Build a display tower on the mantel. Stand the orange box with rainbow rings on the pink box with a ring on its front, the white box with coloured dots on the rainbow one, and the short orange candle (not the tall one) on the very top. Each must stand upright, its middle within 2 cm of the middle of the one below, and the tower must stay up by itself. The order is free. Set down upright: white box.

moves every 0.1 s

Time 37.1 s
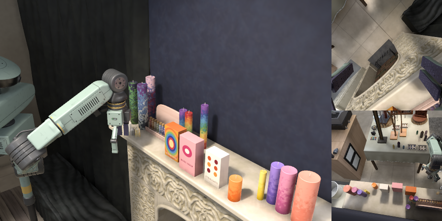C524 R456661528500600500510500599120e389643486

R500500500500500500464
R502500499503503501500
R504499498507507502500
R507499497510511503500
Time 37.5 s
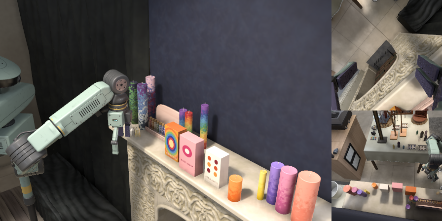C524 R457660528499600507517494598105e389643485

R509499497511513504500
R509499497513514504500
R509498497513515504500
R509498496513515504500
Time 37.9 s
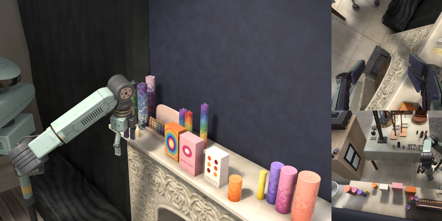C524 R461660527496597525538478590084e391647484

R510498497513514504500
R510499496513514504500
R510498496513515504500e496507494
R509498496513515504500
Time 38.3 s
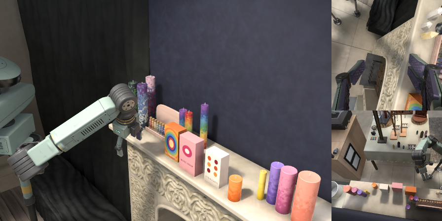C524 R465659525498590544557465574084e391650481

R509498497513514503500
R509498496513514503500
R509498496513514504500
R510498496513515504500
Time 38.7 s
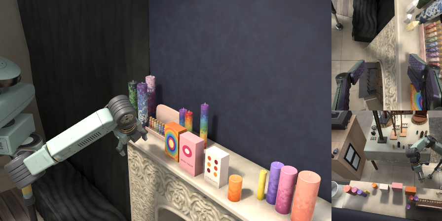C524 R469658523504580560573456553084e389655478

R510499496513514504500
R510498496513515504500
R510498496513515504500
R510498496513514504500e488508492
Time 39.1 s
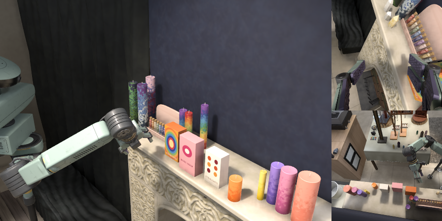C524 R473657522513569571583453530084e386659474

R510498496513514504500e487508492
R510497496513514504500
R510498496513515504500
R510498496513515503500
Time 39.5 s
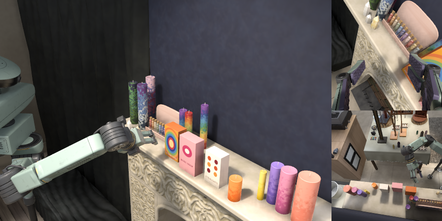C524 R477656520527554579590456499084e381663471

R509498495513514503500
R509497495513514504500
R510498496513514504500
R511498495513515504500
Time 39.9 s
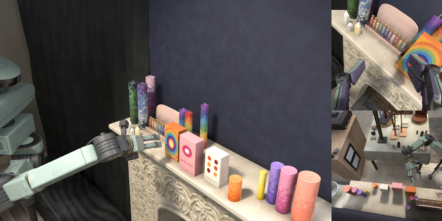C524 R482655518542541581589463473084e375668468

R510498495513515504500
R510498495513515504500
R510498495514515504500e482504496
R510498495514515504500e482502497
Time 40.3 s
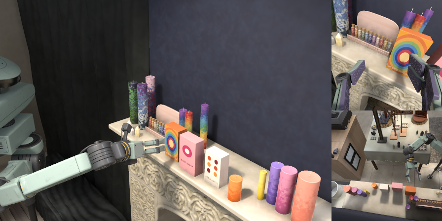C524 R486655516557528577582477448084e368671466

R510498494513514503500e483501498
R510498495512514503500e484500499
R510498495513515504500
R509498495512514504500
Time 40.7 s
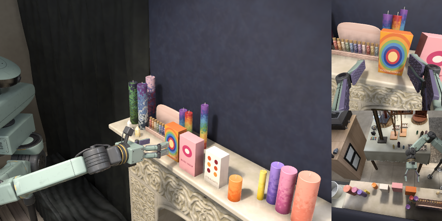C524 R490654514571517568570492429084e361670465

R507499495510511503500
R505499497507507502500
hold
hold
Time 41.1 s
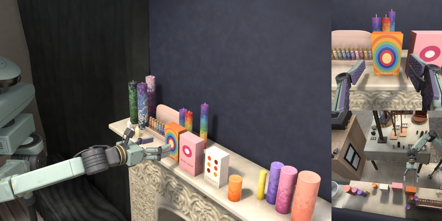C524 R492653512577514563563500423084e358669466

R502501502
R510503509500501500500
R519506517
R523506521
